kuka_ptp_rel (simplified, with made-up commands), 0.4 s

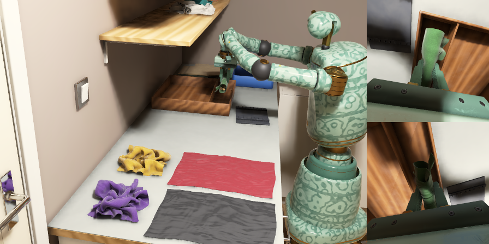R joints 107 13 -70 71 139 -141 23, 599 -75 144, 0 0 -100, -100 3 0, 26. L joints 111 9 -75 65 139 -135 16, 604 50 151, 0 0 -100, 100 -2 0, 21. Torso joints 193. Base. Camera 458 1991 740, 16 -91 -39, -98 -19 3

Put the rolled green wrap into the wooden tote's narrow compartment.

R: PTP_REL {A1 0.12, A2 -0.38, A3 -0.13, A4 -0.31, A5 -0.01, A6 -0.03, A7 0.10}
R: GRIP(24.4)
L: PTP_REL {A1 -0.10, A2 0.42, A3 0.10, A4 0.39, A5 0.01, A6 0.05, A7 -0.05}
L: GRIP(19.4)
SET_base({forward 0.0, left -14.9, turn_left -0.02})
